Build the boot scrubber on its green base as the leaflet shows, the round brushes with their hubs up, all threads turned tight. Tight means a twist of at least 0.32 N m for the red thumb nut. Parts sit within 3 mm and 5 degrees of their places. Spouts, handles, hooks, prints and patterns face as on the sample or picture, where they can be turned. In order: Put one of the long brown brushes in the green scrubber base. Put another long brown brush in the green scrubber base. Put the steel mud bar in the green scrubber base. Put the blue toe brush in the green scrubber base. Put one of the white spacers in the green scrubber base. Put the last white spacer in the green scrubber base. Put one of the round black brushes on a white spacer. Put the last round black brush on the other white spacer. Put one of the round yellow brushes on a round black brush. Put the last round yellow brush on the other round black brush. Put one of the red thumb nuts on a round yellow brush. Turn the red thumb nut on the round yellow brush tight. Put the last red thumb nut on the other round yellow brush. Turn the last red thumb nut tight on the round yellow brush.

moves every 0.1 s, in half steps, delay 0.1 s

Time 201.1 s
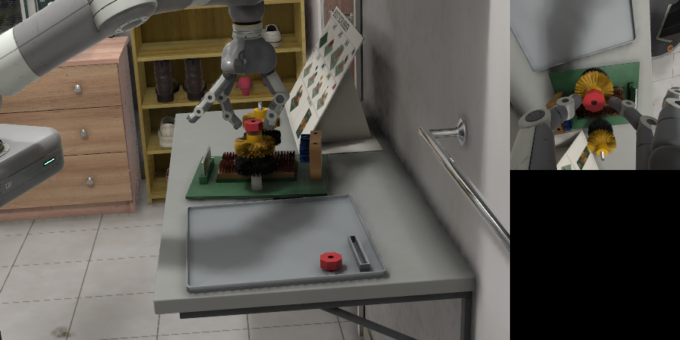C522 R492645672500600500401500516047t500464676i530622659m500534678r470625657e443565586

R500500500500458500500
R500498500500482500500
hold
hold
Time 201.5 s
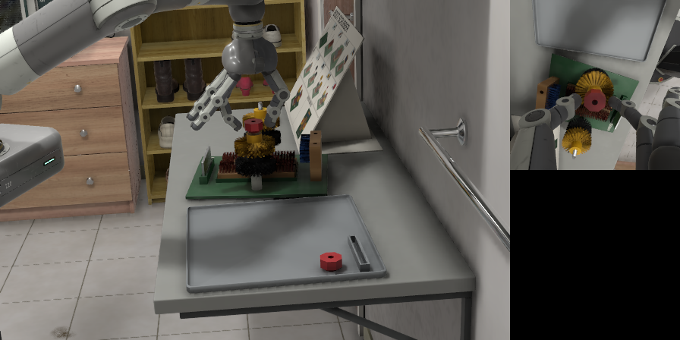C522 R492645672500600500402500482047t500464676i530622659m500534678r470624657e443564587

Rt500505500i500503497m500497501
Rt500506500m500489501
Rm500490500
R500500500500504500500t500506500i500503497m500494500
R500500500499516497500t500502500
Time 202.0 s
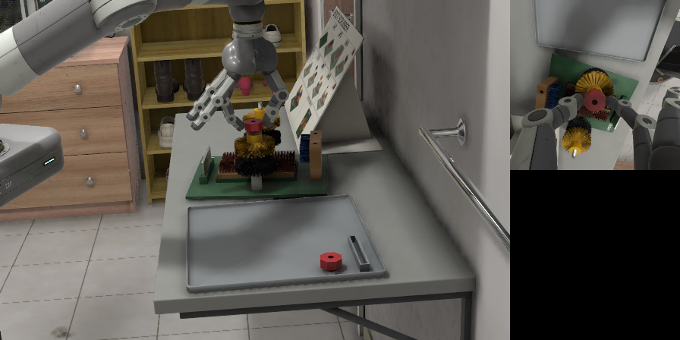C522 R492645672500600500402500482035t500469676i530621660m500527679r470624657e443564587

R501500498499532497500t500507498i500502498m500489496r500498502e502504496
R501500498500558500500t500512496i500499501m500478492r500494505
R501500498500582500500t500518494i500495504m500472489r500493506
R501500498500594500500t500517494i500493506r500492506e500502500
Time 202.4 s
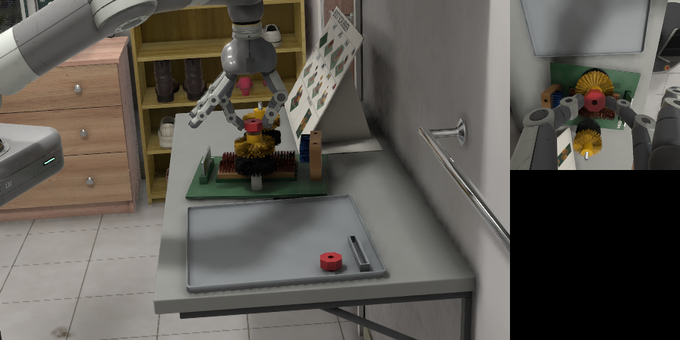C522 R492645672500600500400500508032t500470676i530620661m500526678r470622659e443565586

R501500498500596500500t500517494i500492506r500492506
R501498498500594500500i500493505r500492506e501504498
R500498500500594500500i500495503r500492505
R499500497500594500500r500492505e501502498
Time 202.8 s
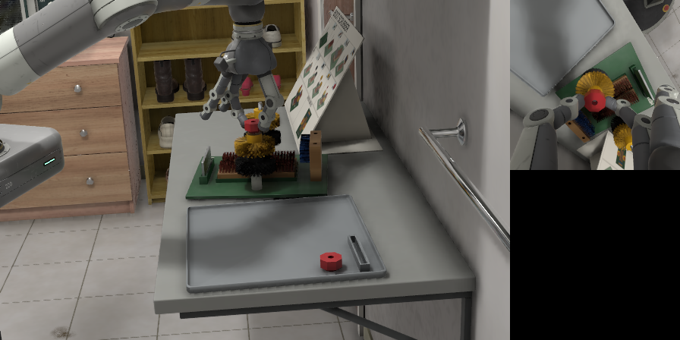C522 R492645672500600499431500572031t500471676i530610669m500525678r470613667e443565587

R499500497500594500500i500501499r500492505
R498498499500594500500r500492505e501502498
R498498499500594500500
R498500499500594500500e501502498
